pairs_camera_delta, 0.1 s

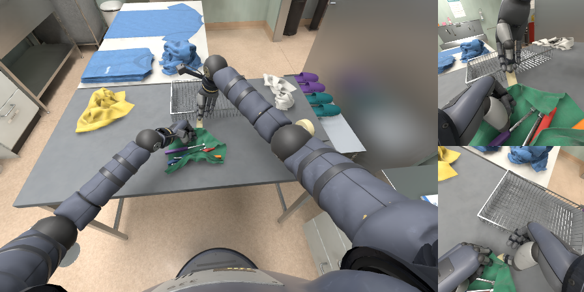R -76 -122 729, -22 85 49, -9 -51 85, 18, tips 15 30 124, 21 63 125, 4 64 126, -13 64 122, -28 66 110. L -98 -33 746, 48 40 78, -7 90 -42, 0, tips 21 -44 80, 17 -48 125, 6 -44 74, -10 -40 66, -22 -39 60. Base. Head -6 54. Camera 1438, 0 -58 -81

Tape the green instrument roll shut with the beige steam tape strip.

R: position x=+2 y=-4 z=-4 rotation rx=-3.1 ry=+0.4 rz=-0.3 grip=-1 thumb thumb_x=+0 thumb_y=+1 thumb_z=+0 index index_x=+0 index_y=+0 index_z=+0 middle middle_x=+0 middle_y=+0 middle_z=+0 ring ring_x=+0 ring_y=+1 ring_z=+0 little little_x=+0 little_y=+0 little_z=+0 | L: position x=+0 y=+2 z=+2 rotation rx=-0.2 ry=-0.1 rz=+0.1 thumb thumb_x=+0 thumb_y=+0 thumb_z=+0 index index_x=+0 index_y=-1 index_z=+1 middle middle_x=+0 middle_y=+0 middle_z=+1 ring ring_x=+0 ring_y=+0 ring_z=-1 little little_x=+0 little_y=+0 little_z=+0 | head pan=-0.2 tilt=+0.0
